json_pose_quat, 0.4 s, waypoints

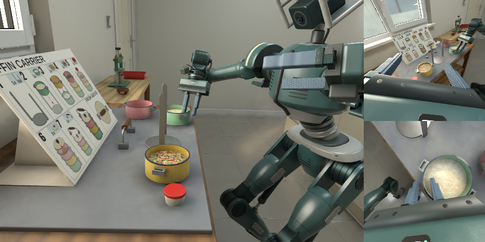R 399 -177 62, 32 31 -90, 70 -71 0, 29. L 432 300 282, 55 -82 -17, -80 -45 -40, 110. Base. Camera 754 647 349, -35 -87 -34, -93 36 4
{"right": {"position": [0.399, -0.177, 0.062], "rotation": [0.086, -0.901, -0.369, -0.211], "gripper": 0.029}, "left": {"position": [0.432, 0.300, 0.282], "rotation": [0.178, 0.583, -0.494, 0.620], "gripper": 0.110}, "base": [0.000, 0.000, 0.000]}

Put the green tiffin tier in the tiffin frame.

{"right": {"gripper": 0.000}, "left": {"position": [0.431, 0.301, 0.282]}}
